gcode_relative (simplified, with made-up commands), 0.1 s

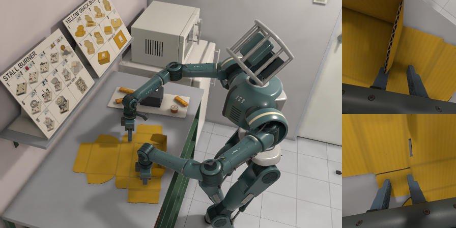R 599 -129 18, 3 14 -99, 10 98 15, 33. L 551 158 19, 1 -14 -99, 11 98 -14, 33. Base. Camera 667 1218 1308, -16 -75 -64, -99 16 5

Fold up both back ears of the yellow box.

T1 G91 G1 X-1.9 Y-1.5 Z0.7 A-0.1 B0.1 C1.7 S34.2
T2 G91 G1 X-10.1 Y-3.0 Z1.0 A0.1 B-0.1 C1.6 S33.0
